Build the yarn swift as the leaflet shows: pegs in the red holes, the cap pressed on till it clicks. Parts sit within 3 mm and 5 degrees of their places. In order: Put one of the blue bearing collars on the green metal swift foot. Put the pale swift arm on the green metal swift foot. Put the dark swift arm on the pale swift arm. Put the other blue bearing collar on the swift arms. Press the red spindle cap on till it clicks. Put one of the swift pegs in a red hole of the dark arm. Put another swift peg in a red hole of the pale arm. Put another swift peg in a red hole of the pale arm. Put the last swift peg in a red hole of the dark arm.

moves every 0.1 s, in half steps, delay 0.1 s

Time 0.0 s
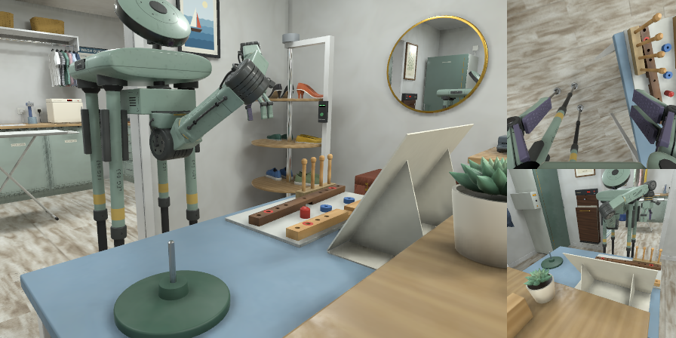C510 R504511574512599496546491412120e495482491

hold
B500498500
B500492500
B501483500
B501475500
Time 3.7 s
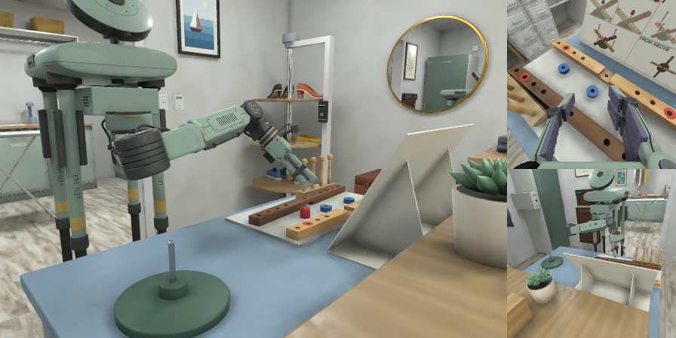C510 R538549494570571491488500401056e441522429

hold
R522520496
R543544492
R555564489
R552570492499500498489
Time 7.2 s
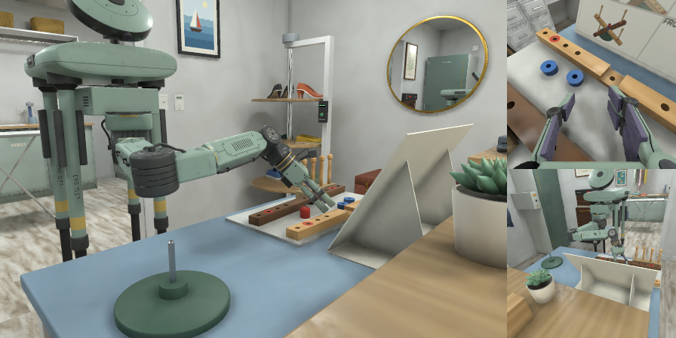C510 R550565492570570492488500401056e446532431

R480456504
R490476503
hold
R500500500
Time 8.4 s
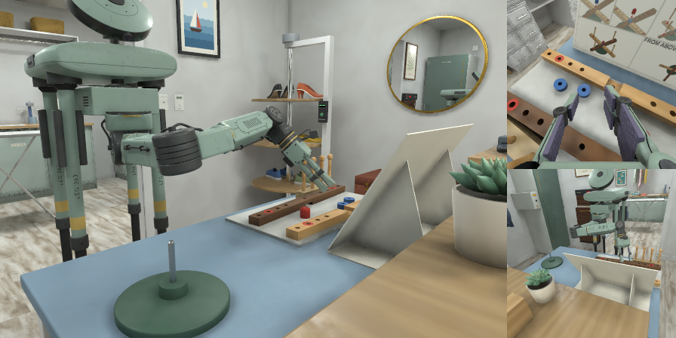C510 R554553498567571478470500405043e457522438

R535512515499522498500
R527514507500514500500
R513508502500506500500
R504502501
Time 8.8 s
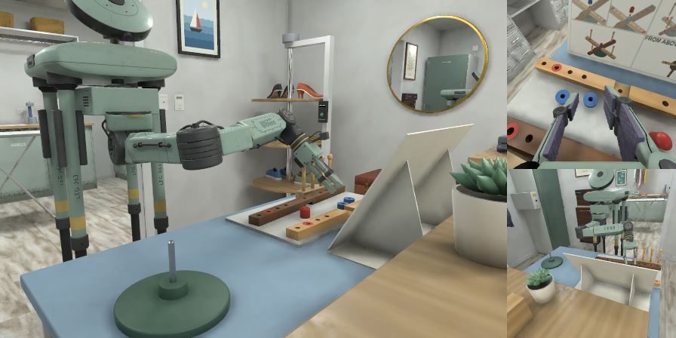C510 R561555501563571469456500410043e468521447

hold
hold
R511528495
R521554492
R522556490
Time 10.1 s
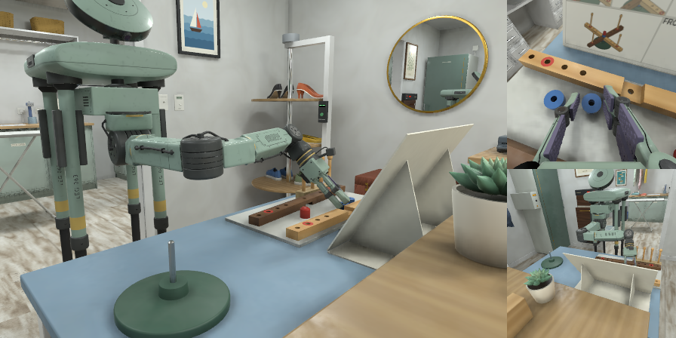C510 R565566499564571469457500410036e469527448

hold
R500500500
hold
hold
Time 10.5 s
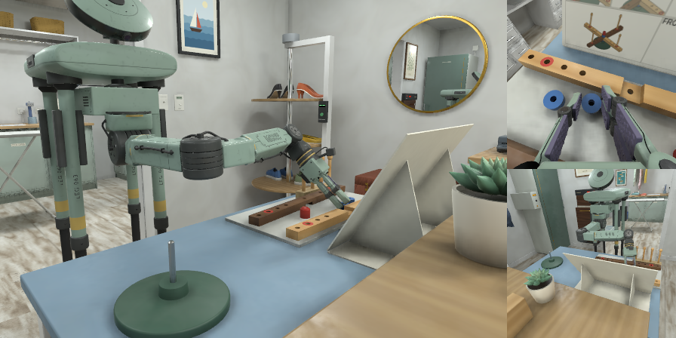C510 R565566499564571469457500410033e469527447

hold
R488474503
R473448499500502500500
R455446473500506500500
R440460442500508500500
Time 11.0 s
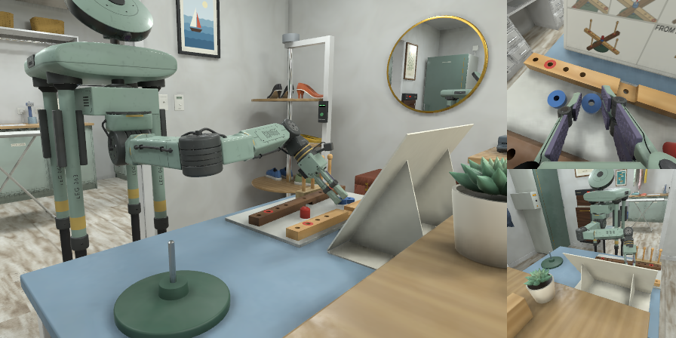C510 R563561499564571469456500410033e468524447

R432470422500512500500
R433478417501512502500
R432480415501514502500
R432482415501514502500
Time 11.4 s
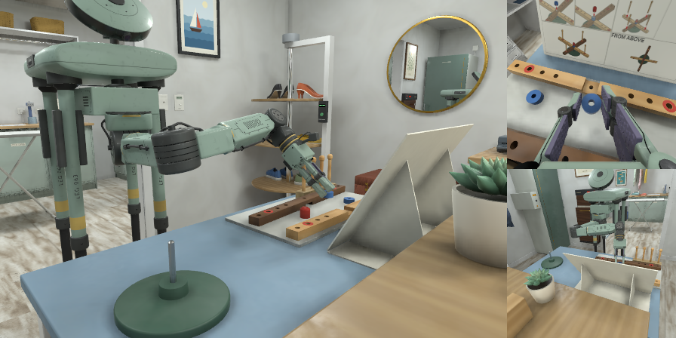C510 R549554484561570464450500414033e455522436

R431480411498514501500
R431480411498512501500
R434480413500512500500
R434482413501514502500
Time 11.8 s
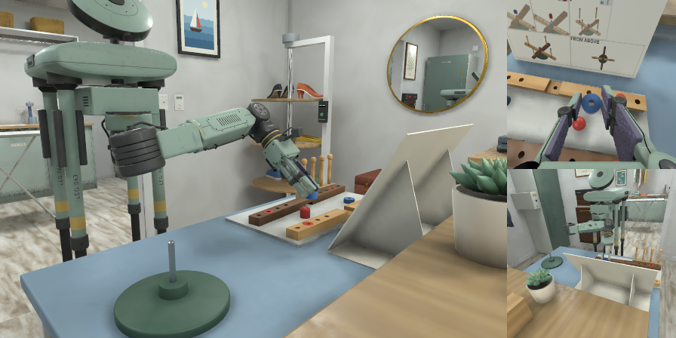C510 R534549466558570459442500418033e437521427

R434482413501514502500
R432482413500514500500
R434482415500512500500
R434482413498512501500
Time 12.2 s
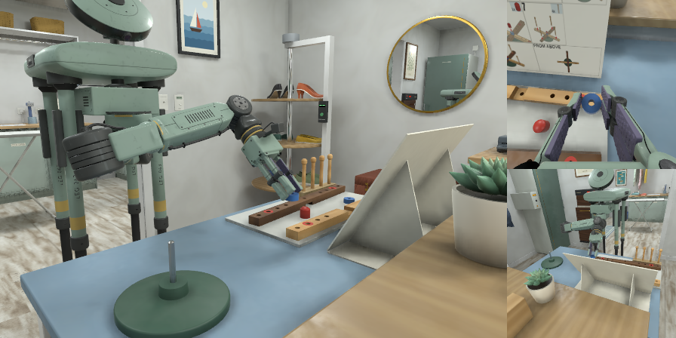C510 R519545448554571454435500424033e416522422

R436484412499512502500
R433484411500514500500
R434484413500514500500
R436486414500514500500
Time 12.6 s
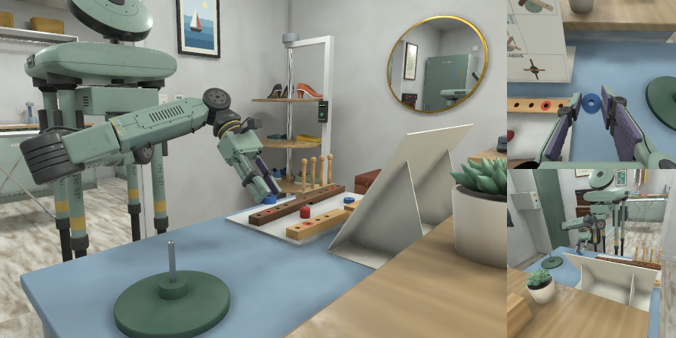C510 R504542429549571449428500431033e396523422

R436486412500512500500
R433486411500512500500
R434488413500514500500
R436490412498514501500
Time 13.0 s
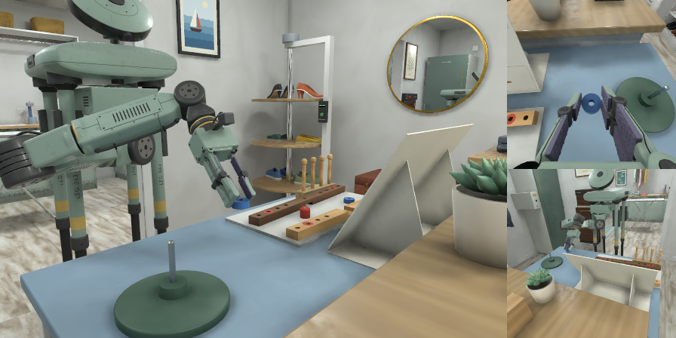C510 R490538410544571445422500437033e380526425

R436488412498512501500
R436488412500512500500
R436490412500514500500
R442496421498512501500
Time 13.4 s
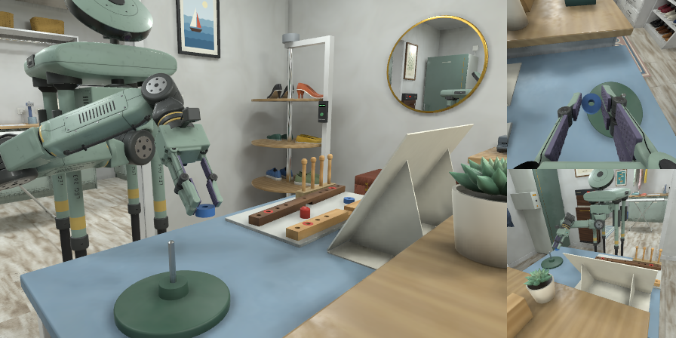C510 R476536391539571441416500445033e369528429

R458510441498508501500
R479522464500506500500
R493520483
hold
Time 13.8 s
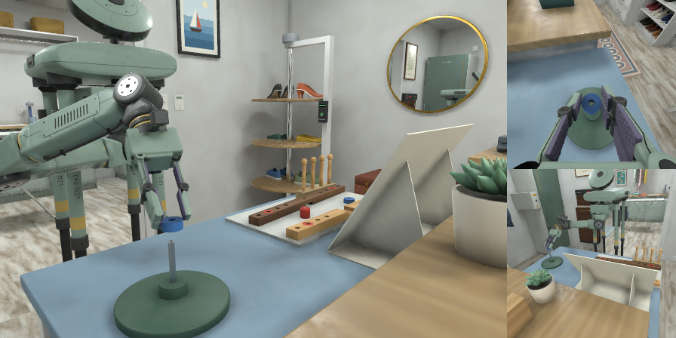C510 R466538378535571439413500451033e364530432

hold
hold
R502510501
R502520501
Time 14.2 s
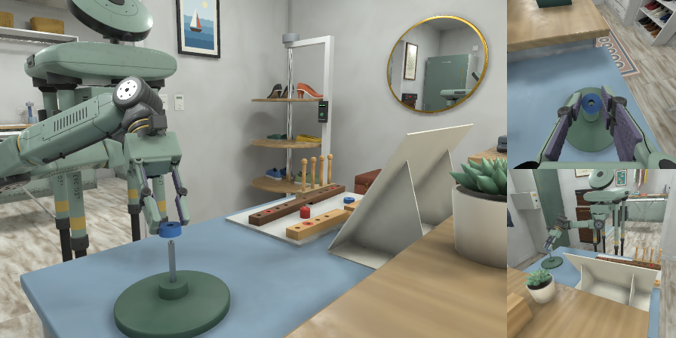C510 R466539378534571438413500451033e363531432

R500522500
R500520500
R500524500
R500532500
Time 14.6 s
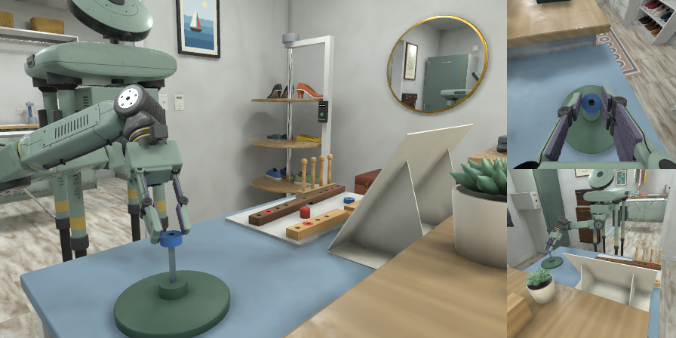C510 R466543378534571438413500451033e363533432

R500542500
R500548500
R500544500
R500536500
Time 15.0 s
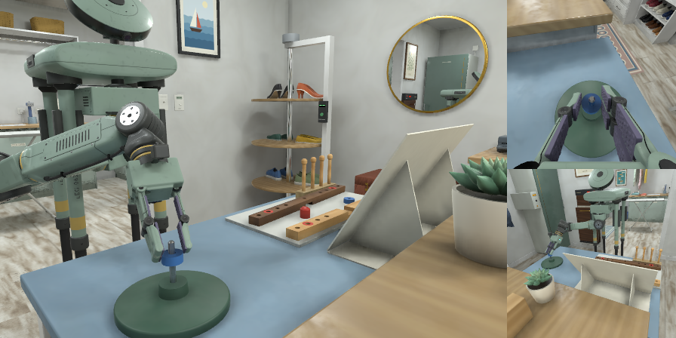C510 R466551378534571438413500451033e362538433

R500528500
R500524500
R500514500
hold
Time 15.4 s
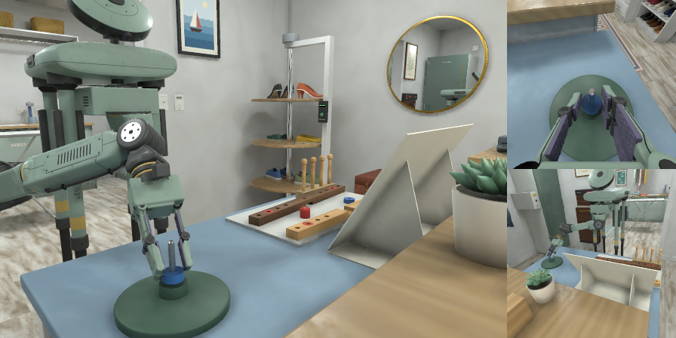C510 R466558378534571438413500451033e361542434

hold
R500500500500500500517
hold
hold
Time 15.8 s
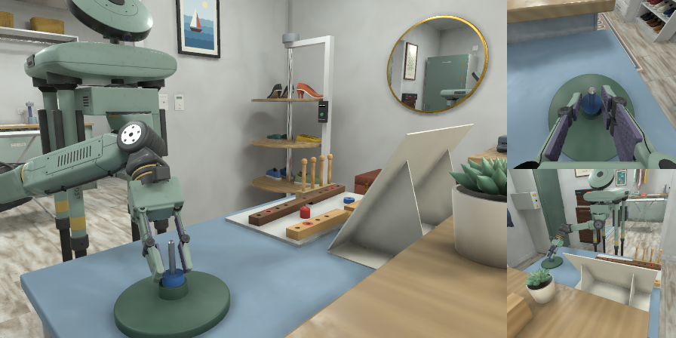C510 R466559378534571438413500451034e361542434

hold
hold
hold
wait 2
R492476515
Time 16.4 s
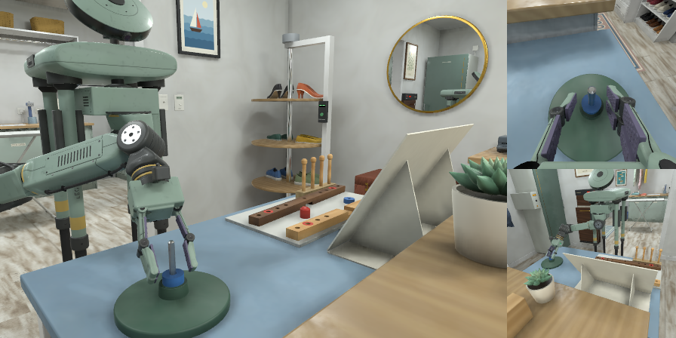C510 R466559378534571438413500451050e361542434

R483452530500496500508
R479442543498486501500
R481450551498474499500
R497464555499466498500
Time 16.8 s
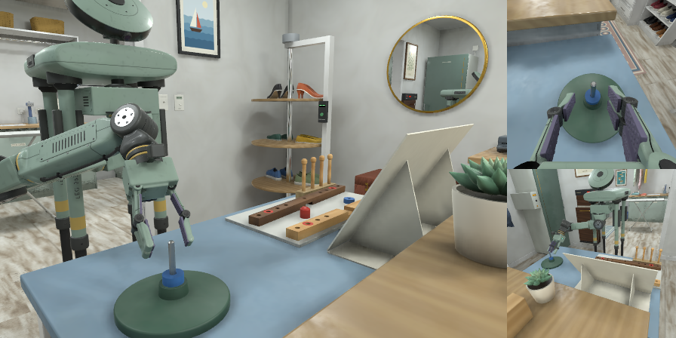C510 R463549385539570440416499445057e357539436

R514476556499462498500
R533486559499462498500
R550490565499462498500
R563494567500460500500
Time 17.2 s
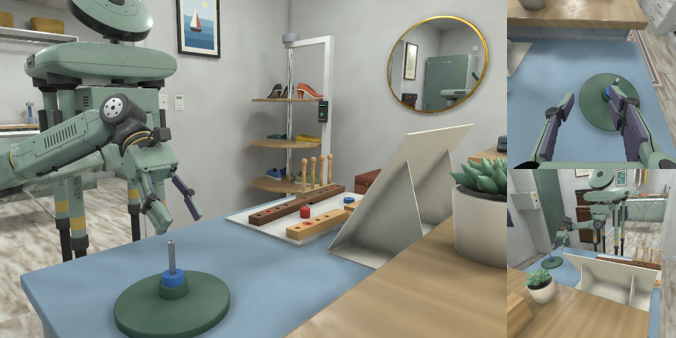C510 R468544398555569452434500425058e353540439

R570496570500460500500
R574496569499462498500
R578498571499462498500
R583500572499462498500
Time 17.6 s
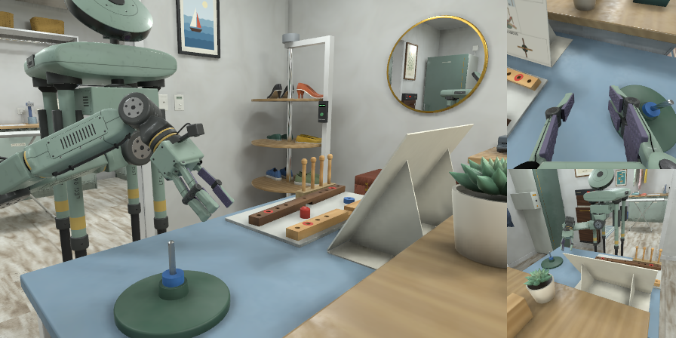C510 R483543412566568469458499409058e360541435

R583502572499462498500
R583502572502462499500
R582502570502464499500
R580502569499464498500
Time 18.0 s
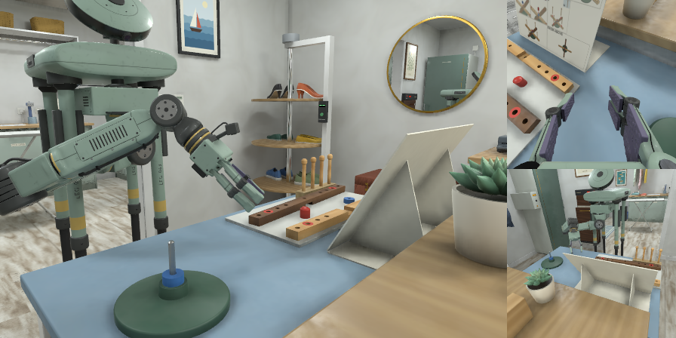C510 R501544428572568489486500401058e373540428

R577504566499462498500
R577504566501462498500
R576506562501464498500
R574508562501462498500
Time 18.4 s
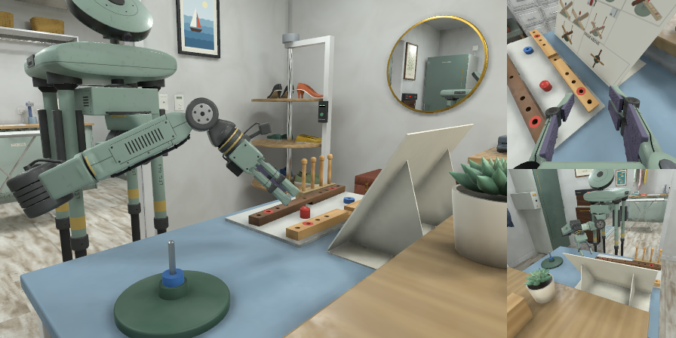C510 R518545442573568510513500401058e390540423

R570508557499462498500
R567510554499464498500
R567512554501464498500
R562512551501464498500
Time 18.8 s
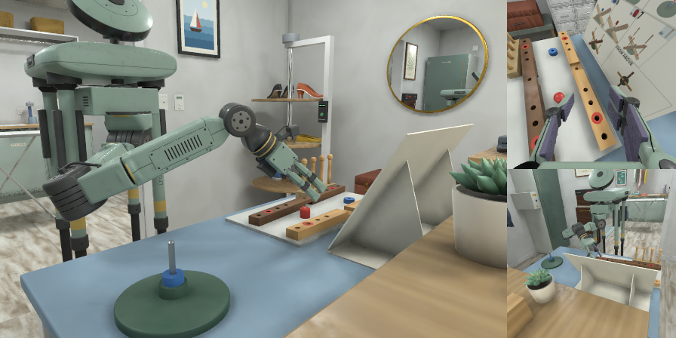C510 R534547454568567530541500409058e408541422

R562512551501462498500
R562516551501464498500
R557520546499468498500
R543528536499480498500
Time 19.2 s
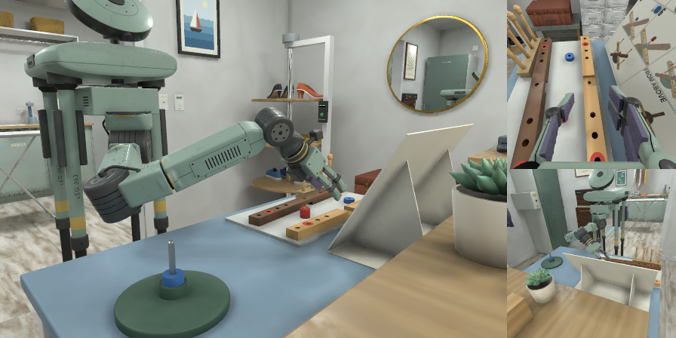C510 R547550465558566548564500423058e427543425

R527532523500490500500
R511524509
hold
hold
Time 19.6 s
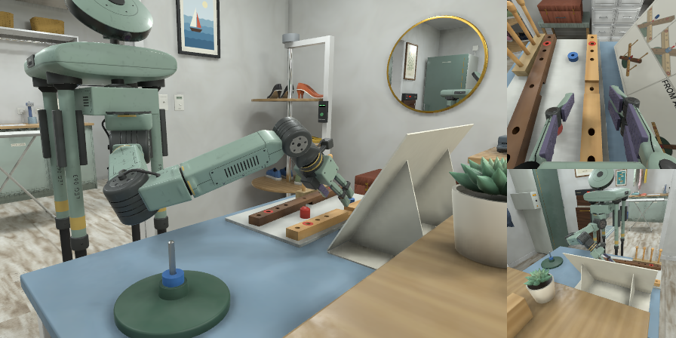C510 R553555469554566552570500428058e435545428

hold
hold
R510526507
R517552516500500500489
R518558518
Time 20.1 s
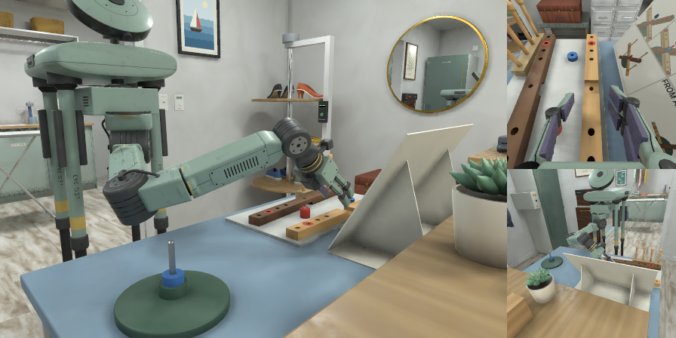C510 R553557470554566552569500428058e435546428

R513540511
R506522507
R503508503e501512504
hold
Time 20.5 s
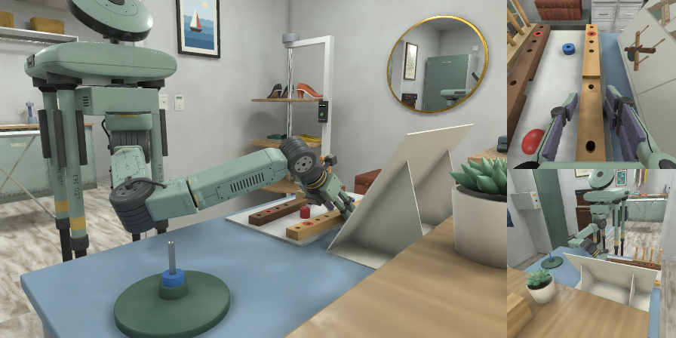C510 R556566472554566552569500428047e437550430

R500500500500500500460
R500500500500500500460
R500500500500500500460
R500500500500500500460
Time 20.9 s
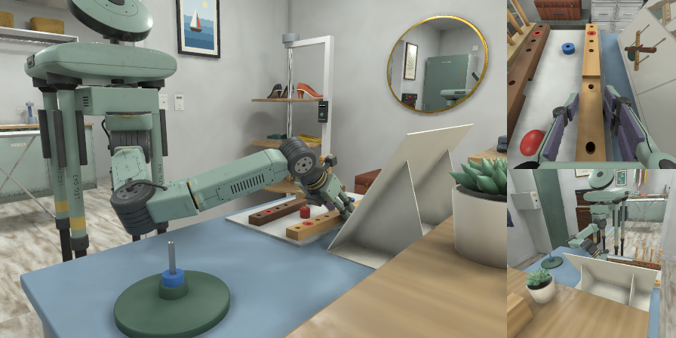C510 R556566473554566552569500428040e437551430

hold
hold
hold
hold
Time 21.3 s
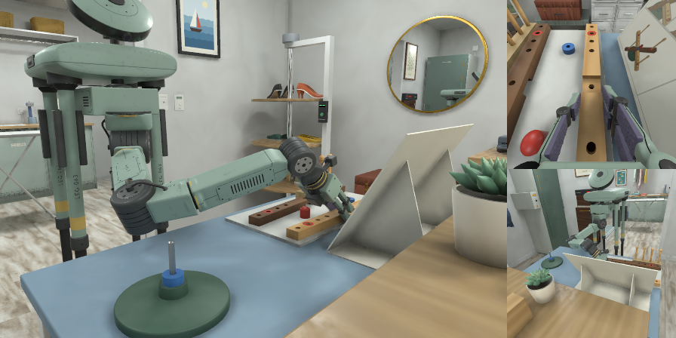C510 R556566473554566552569500428036e437551430

R492472494500502500500
R481446485500504500500
R455442465499510498500
R430454443501516498500
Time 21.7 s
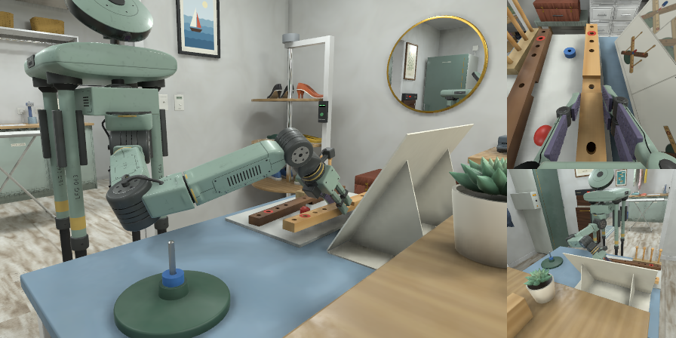C510 R554559470555566551568500426035e436548429

R415466428502520499500
R411470428502520499500
R412472431500518500500
R411474430501518502500
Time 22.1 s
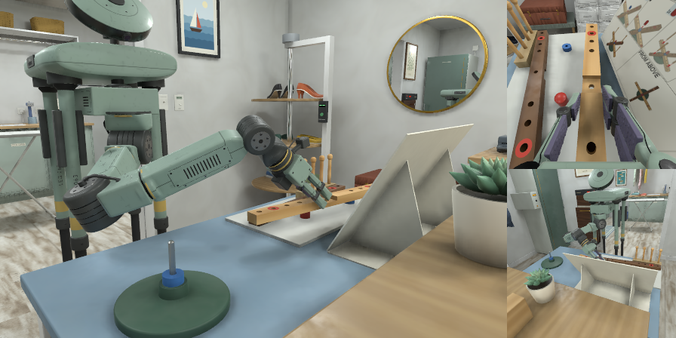C510 R535552456563566542556499417035e417547424

R413474429502518501500
R413474427502516499500
R411476428500516500500
R414476431500516500500
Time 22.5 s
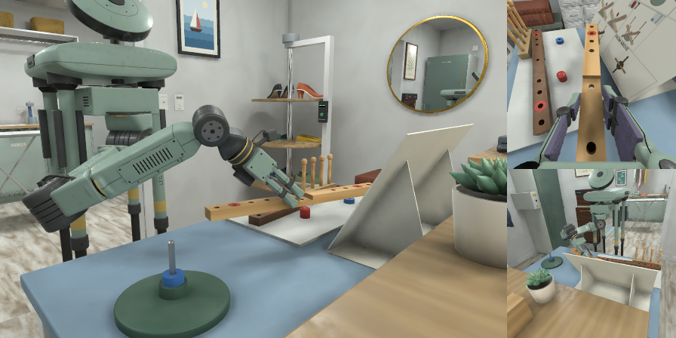C510 R516547441567566534545500411035e397547424

R413476429500514500500e428508516
R413476429500514500500
R415478428500514500500
R415478427500514500500
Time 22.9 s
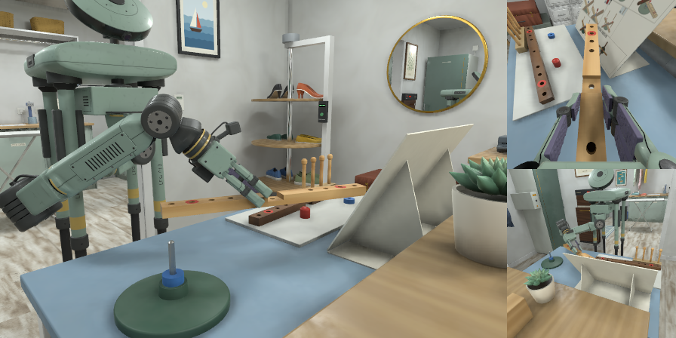C510 R498542426571566525534500406035e381548427

R416480424502516499500
R417480420502520499500
R421482420500522500500
R422484414498526501500
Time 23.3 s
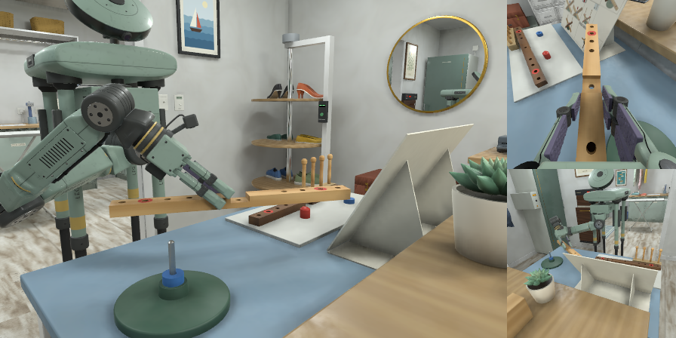C510 R479538410573566517522500402035e368548432

R429488412500528500500
R431488405500532500500
R438490407499534498500
R443494410499536498500
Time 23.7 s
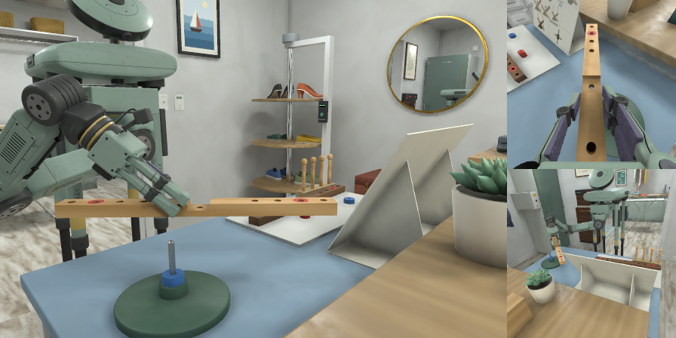C510 R464536391575566500500500400035e359546436

R465510435500526500500
R483524463498514501500
R498520484498506501500
R499508496
